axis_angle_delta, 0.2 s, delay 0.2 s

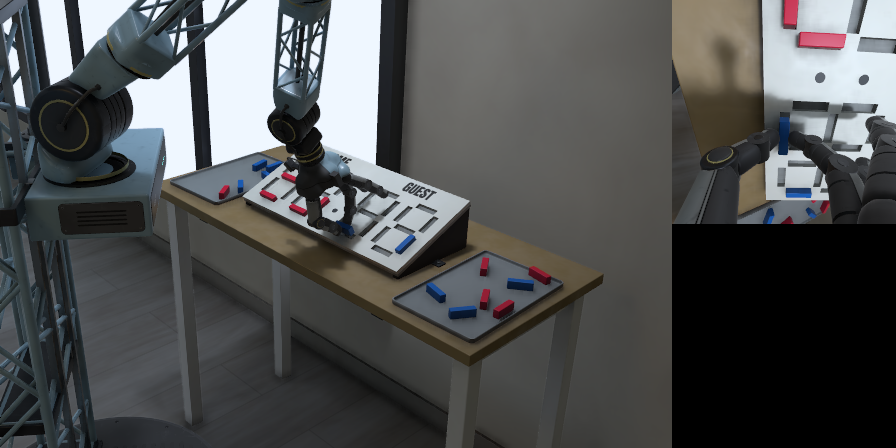R 540 185 69, 37 17 -91, 74 54 40, 10, tips 0 -18 176, 30 110 168, 0 15 178, -30 111 168. Base. Camera 331 -1405 822, 11 90 -43, 99 -12 1

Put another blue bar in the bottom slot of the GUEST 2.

position: 0.2 0.4 -0.7; rotation: -0.81 -0.59 0.00 0.5; gripper: 0.0; thumb: 0.0 0.4 -0.1; index: 0.0 0.0 0.0; middle: 0.0 -0.5 -0.2; ring: 0.0 0.1 0.0
base: 0.0 0.0 0.0
